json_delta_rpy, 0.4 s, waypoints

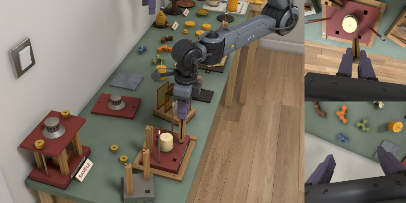R 218 -326 258, 0 0 -100, 0 100 0, 94. L 295 312 169, 0 0 -100, -57 -82 0, 17. Base. Camera 639 1112 869, -23 -76 -60, -96 29 0

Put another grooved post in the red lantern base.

{"right": {"position": {"x": 0.3, "y": 0.3, "z": 0.0}, "rotation": {"roll": 0.0, "pitch": -0.1, "yaw": 0.0}}, "left": {"position": {"x": -7.2, "y": -15.0, "z": -11.4}, "rotation": {"roll": 0.0, "pitch": 0.0, "yaw": -1.5}, "grip": 0.10}}
